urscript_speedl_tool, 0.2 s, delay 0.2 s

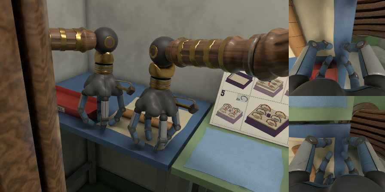R 51 441 628, -4 100 -8, -96 -6 -27, 51, tips 0 -35 179, 35 0 179, 0 35 179, -35 0 178. L -125 442 732, -4 100 -8, 27 -7 -96, 47, tips 0 32 178, 33 0 177, 0 -34 177, -33 0 177. Base. Camera 466, 2 41 91, 100 -6 0

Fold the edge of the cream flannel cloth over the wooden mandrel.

speedl(in_tool([0.001, 0.000, 0.005, 0.00, 0.00, 0.00]), a=5) # right
rq_move(189) # right
set_thumb([0.000, 0.000, 0.000]) # right
set_index([0.000, 0.000, 0.000]) # right
set_middle([0.000, 0.000, 0.000]) # right
set_ring([0.000, 0.000, 0.000]) # right
speedl(in_tool([-0.001, 0.003, 0.007, 0.00, 0.00, 0.00]), a=5) # left
rq_move(188) # left
set_thumb([0.000, 0.000, 0.000]) # left
set_index([0.000, 0.000, 0.000]) # left
set_middle([0.000, 0.000, 0.000]) # left
set_ring([0.000, 0.000, 0.000]) # left
set_base([0.000, 0.000, 0.00])
